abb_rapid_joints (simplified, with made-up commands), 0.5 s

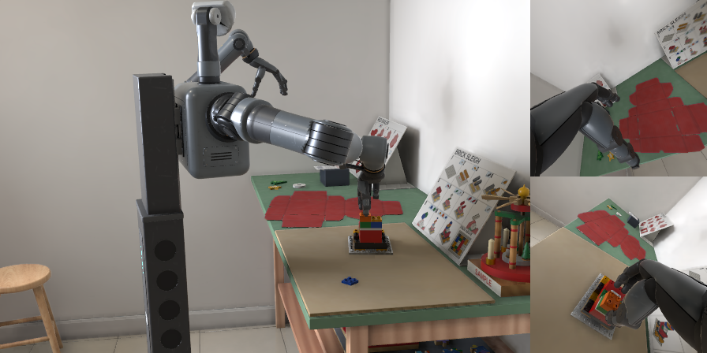R joints 46 75 -61 128 80 -43 -9, 475 -111 143, 0 1 -100, 36 93 1, 45, tips 17 15 124, 26 78 125, 6 77 124, -13 40 67. L joints -28 73 70 126 93 -97 15, 363 486 447, 0 0 -100, -100 0 0, 96, tips 17 13 122, 29 -106 123, 6 -107 125, -18 -107 121. Torso joints 679. Base. Camera -284 -1769 629, 26 94 -21, 96 -27 -3
T_ROB_R: MoveAbsJ [45.9,74.7,-61.1,127.9,80.0,-42.8,-8.7], v10, fine, tool0;
T_ROB_R: g_MoveTo 45.5;
T_ROB_R: Set_thumb [16.6,15.5,123.6];
T_ROB_R: Set_index [26.4,78.3,125.0];
T_ROB_R: Set_middle [5.6,76.6,124.0];
T_ROB_R: Set_ring [-13.1,40.2,66.7];
T_ROB_L: MoveAbsJ [-28.0,72.8,70.1,125.7,93.1,-96.7,15.2], v10, fine, tool0;
T_ROB_L: g_MoveTo 96.0;
T_ROB_L: Set_thumb [16.9,12.7,121.9];
T_ROB_L: Set_index [29.1,-106.0,123.5];
T_ROB_L: Set_middle [5.6,-107.0,124.6];
T_ROB_L: Set_ring [-18.0,-107.0,121.0];
Set_torso [679.4];
Set_base [0.0,0.0,0.0];

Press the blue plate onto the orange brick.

T_ROB_R: g_MoveTo 71.1;
T_ROB_R: Set_thumb [16.7,-13.2,121.8];
T_ROB_R: Set_index [29.1,105.6,123.3];
T_ROB_R: Set_middle [5.6,44.2,78.3];
T_ROB_R: Set_ring [-13.2,40.2,66.4];
